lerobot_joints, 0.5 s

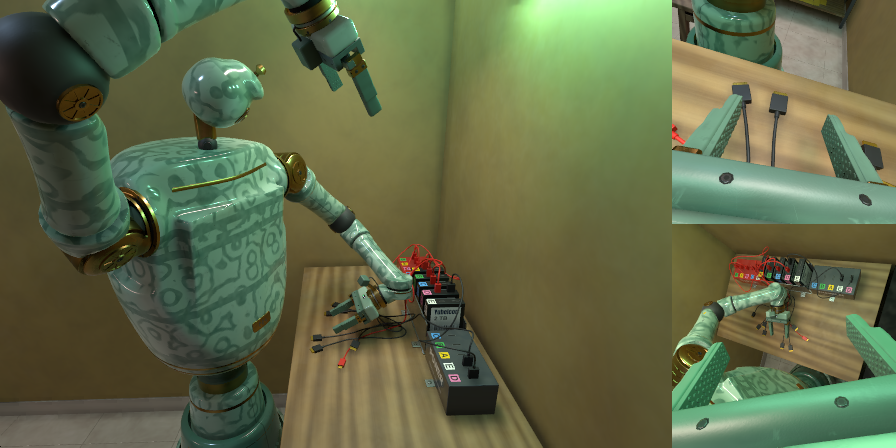R joints 145 25 -87 86 -65 89 -5, 367 21 691, 11 62 -78, 80 -52 -29, 110. L joints 11 53 -40 93 144 -125 99, 183 278 59, -72 -50 -47, -57 82 0, 76. Torso joints 363. Base. Camera 645 -542 700, -46 82 -34, 88 48 -2
{"right_j1.pos": 145.4, "right_j2.pos": 24.7, "right_j3.pos": -87.4, "right_j4.pos": 85.9, "right_j5.pos": -65.1, "right_j6.pos": 88.9, "right_j7.pos": -5.1, "right_grip.pos": 100, "left_j1.pos": 11.4, "left_j2.pos": 53.4, "left_j3.pos": -40.3, "left_j4.pos": 92.6, "left_j5.pos": 143.9, "left_j6.pos": -124.8, "left_j7.pos": 98.6, "left_grip.pos": 69, "t1.pos": 363.3, "forward.pos": 0.0, "left.pos": 0.0, "turn_left.pos": 0.0}

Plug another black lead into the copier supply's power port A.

{"right_j1.pos": 145.1, "right_j2.pos": 24.9, "right_j3.pos": -87.4, "right_j4.pos": 86.3, "right_j5.pos": -65.1, "right_j6.pos": 88.6, "right_j7.pos": -5.0, "right_grip.pos": 100, "left_j1.pos": 7.1, "left_j2.pos": 51.3, "left_j3.pos": -38.0, "left_j4.pos": 93.3, "left_j5.pos": 139.5, "left_j6.pos": -122.7, "left_j7.pos": 97.6, "left_grip.pos": 31, "t1.pos": 365.0, "forward.pos": -0.1, "left.pos": 0.0, "turn_left.pos": 0.0}
